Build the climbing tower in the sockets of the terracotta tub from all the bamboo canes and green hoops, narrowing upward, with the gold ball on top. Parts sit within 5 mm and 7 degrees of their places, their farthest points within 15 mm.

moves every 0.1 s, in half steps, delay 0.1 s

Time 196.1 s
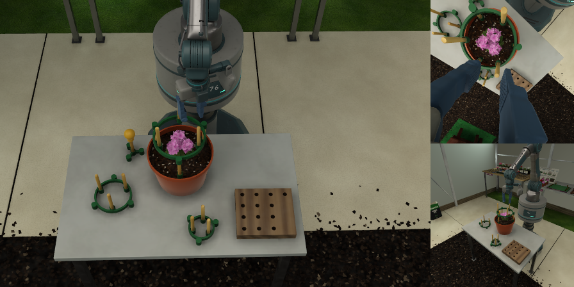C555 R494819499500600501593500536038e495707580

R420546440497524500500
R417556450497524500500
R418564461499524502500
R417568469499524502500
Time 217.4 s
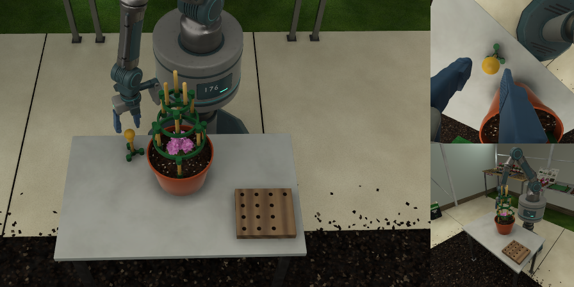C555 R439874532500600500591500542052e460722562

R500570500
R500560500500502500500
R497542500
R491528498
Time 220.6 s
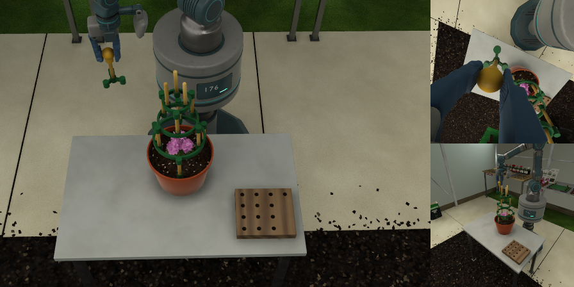C555 R431797540500600500599500514035e491702606

R550400464500510500500
R560408458501510498500
R566414453500510497500
R570422449500512497500
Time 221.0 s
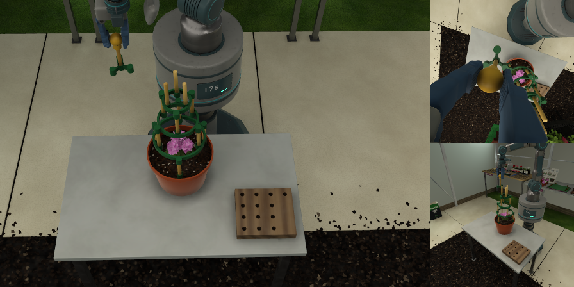C555 R442777533499600501600501506035e495702610

R575430443498510499500
R579436441500510500500
R582440438498510499500
R582442438498512499500
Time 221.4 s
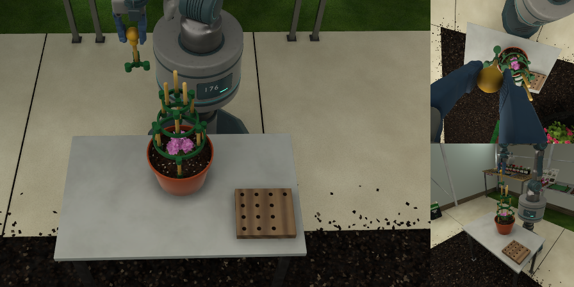C555 R457763521499600501600501498035e495702609

R583444436500512497500
R586452436500510497500
R586462436498510499500
R574482444498508499500
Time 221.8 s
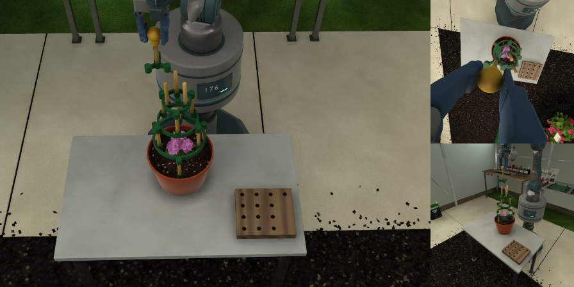C555 R474751509499600501600501490035e493702601

R555508457
R533522475498502499500
R515516491498502499500
R504506501
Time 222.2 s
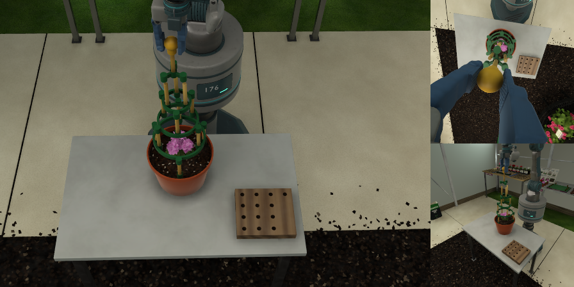C555 R483752501499600501599501487035e494703594

hold
hold
hold
R504512511500498500500
R503522518500496500500
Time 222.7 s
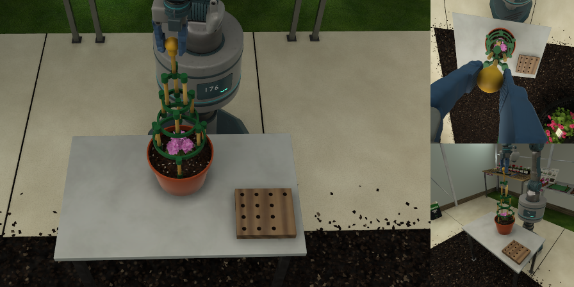C555 R483752501500600500599500487035e494703594

R503524518500496500500
R503520513
R502524507
R502530504
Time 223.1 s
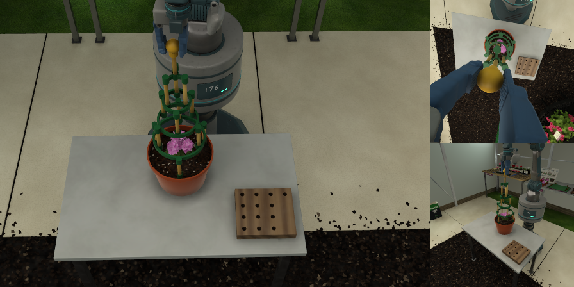C555 R484757503500600501599500489035e494703597

R500530503
R501524506
R499522504
R499520504
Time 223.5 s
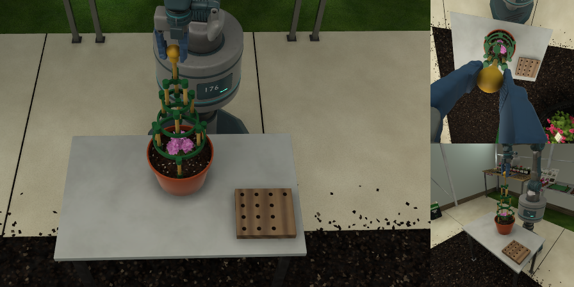C555 R484762503500600501599500489035e494703597

R500514503
hold
hold
R500508503
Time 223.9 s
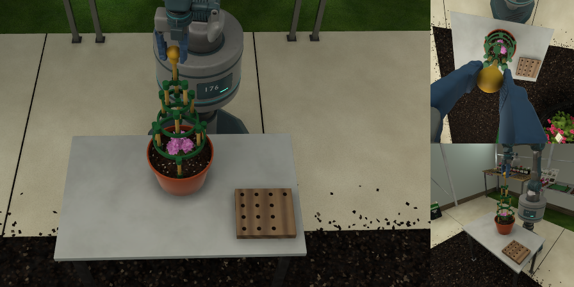C555 R484763504499600500599501489035e494703598

R500504503501500498517
R500502503
hold
hold
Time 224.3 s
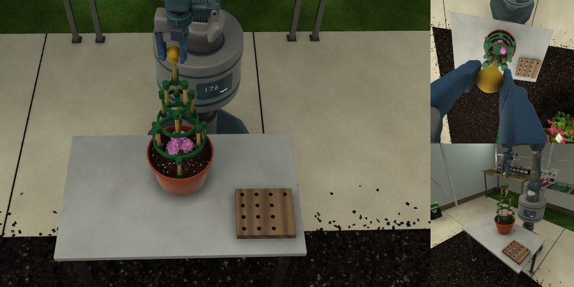C555 R484763504500600501599501489047e494703597

R502500504
R506492502
R512482502
R510462500
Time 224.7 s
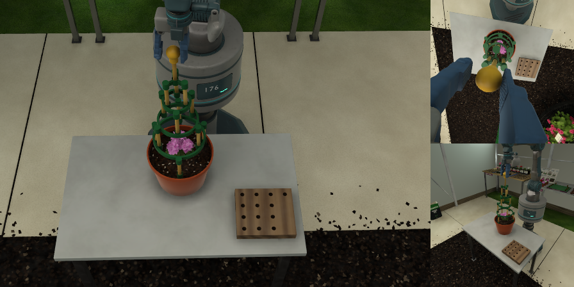C555 R484762504500600501599500489052e494703597

R506446502
R501428506
R501422514
R504434539
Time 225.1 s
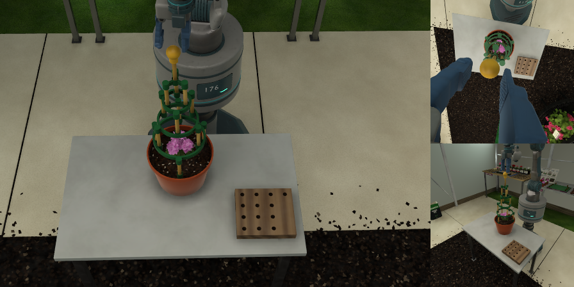C555 R485750504500600501599500489052e495703596

R507456568
R510476586
R510486586
R509496572
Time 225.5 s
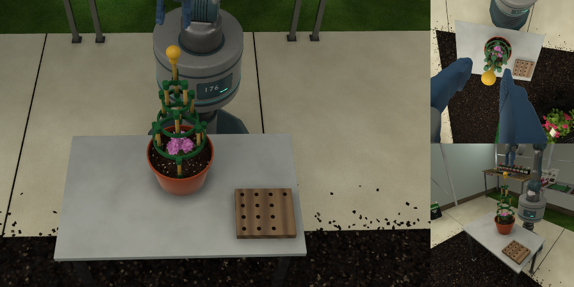C555 R487741517500600500599500489052e495702605

R507500555
R503502531
hold
hold
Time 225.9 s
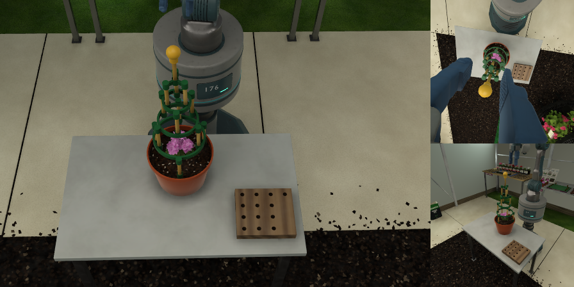C555 R488741526500600500599500489052e497702616

hold
hold
hold
hold
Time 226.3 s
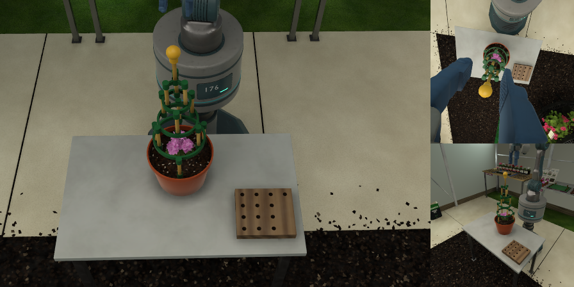C555 R488741526500600501599500489052e497702616

hold
hold
hold
hold
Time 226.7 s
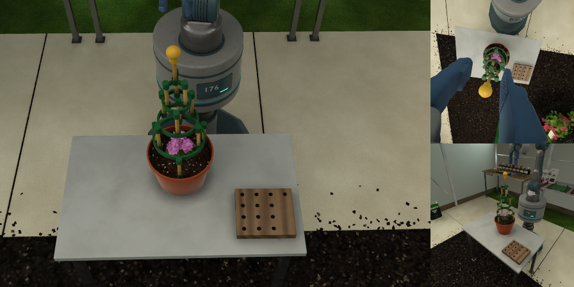C555 R488741526500600501599500489052e497702616

hold
hold
hold
hold
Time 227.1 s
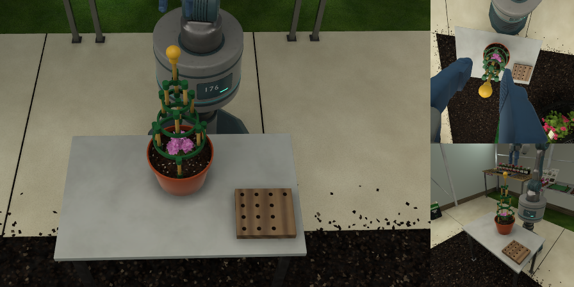C555 R488741526500600501599500489052e497702616

done
